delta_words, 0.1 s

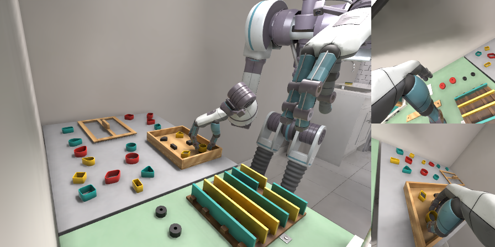R 101 369 772, -3 100 3, -99 -3 17, 29, tips 21 33 153, 33 82 154, 9 83 155. L 228 83 344, 0 100 0, 78 0 63, 119, tips 22 14 152, 30 -130 154, 6 -130 154. Base. Camera 416, 2 34 94, 100 -7 0

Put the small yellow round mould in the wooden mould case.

R down 7 close 15t500507499i499496499m500496499 B500500500
